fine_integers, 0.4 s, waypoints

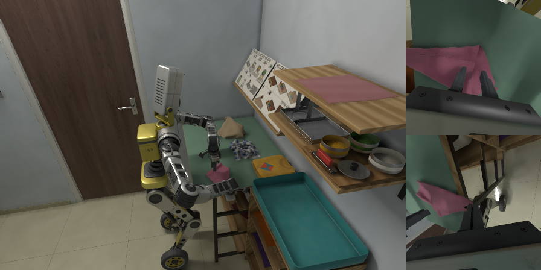R 337 -274 812, 0 53 -85, 0 -85 -53, 2. L 310 -49 835, 0 0 -100, -8 100 0, 33. Base. Camera 93 -1208 1826, 11 84 -53, 99 -16 -5
33650,-27436,81169,-25865,15,-25,175,31005,-4916,83498,1204,-31371,-33,3254,0,0,0

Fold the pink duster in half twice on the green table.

33635,-27428,81143,-25848,25,-21,0,30970,-7055,81135,1404,-31369,-47,3254,0,0,-5
